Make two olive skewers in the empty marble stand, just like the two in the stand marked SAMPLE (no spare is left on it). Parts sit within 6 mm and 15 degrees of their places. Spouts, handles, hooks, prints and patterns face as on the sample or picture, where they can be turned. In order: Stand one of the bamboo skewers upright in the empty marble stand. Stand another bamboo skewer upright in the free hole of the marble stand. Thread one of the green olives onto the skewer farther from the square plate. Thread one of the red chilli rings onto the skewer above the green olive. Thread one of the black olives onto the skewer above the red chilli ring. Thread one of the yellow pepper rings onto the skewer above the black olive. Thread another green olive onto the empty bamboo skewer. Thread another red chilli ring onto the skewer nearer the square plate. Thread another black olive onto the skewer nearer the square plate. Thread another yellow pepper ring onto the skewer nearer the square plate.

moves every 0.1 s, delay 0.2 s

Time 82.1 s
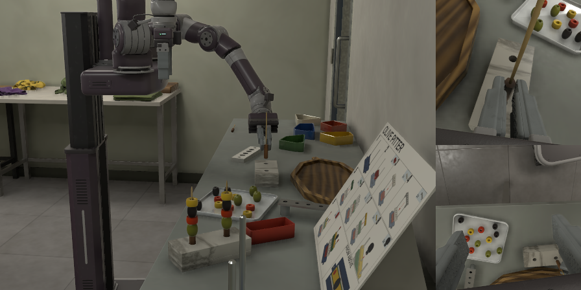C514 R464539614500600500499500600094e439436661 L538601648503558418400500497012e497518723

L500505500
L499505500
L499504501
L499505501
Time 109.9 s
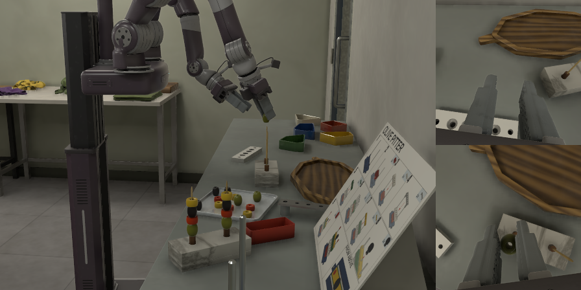C514 R541575647543588519542499409021e486464650 L526576694575557465457500410028e466478732

R499518501e510514496
R498525501e511519495
R498532501e514525495
R499535501
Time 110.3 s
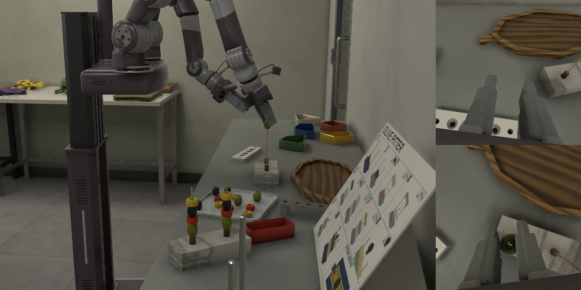C514 R542581647544588519542499409021e489470648 L526576694575557465457500410028e466478732

R499534501
R498533501
R498529501
R498522501
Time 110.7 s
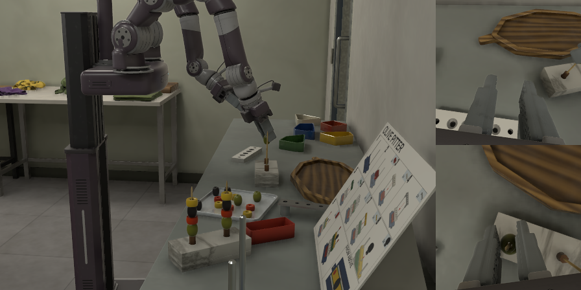C514 R542595647543588520542499409021e494481646 L526576694575557465457500410028e466478732

R498514502
R499507502
hold
hold
